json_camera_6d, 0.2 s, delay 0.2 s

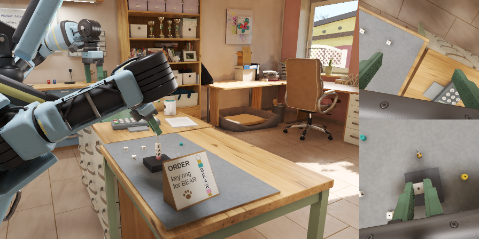R -81 40 976, 44 78 44, 50 20 -85, 15. L -358 -163 1141, 1 97 25, -64 -18 74, 110. Base. Camera 425, -1 -97 -25
{"right": {"position": [-0.081, 0.040, 0.976], "rotation": [0.746, -0.596, 0.298, 0.496, 0.199, -0.845], "gripper": 0.015}, "left": {"position": [-0.358, -0.163, 1.141], "rotation": [-0.766, 0.166, -0.621, -0.643, -0.181, 0.745], "gripper": 0.110}, "base": [0.000, 0.000, 0.000]}

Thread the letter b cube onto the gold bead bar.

{"right": {"position": [-0.081, 0.045, 0.978], "rotation": [0.746, -0.596, 0.297, 0.496, 0.199, -0.845], "gripper": 0.010}, "left": {"position": [-0.358, -0.163, 1.141], "rotation": [-0.766, 0.166, -0.621, -0.642, -0.181, 0.745], "gripper": 0.110}, "base": [0.000, 0.000, 0.000]}
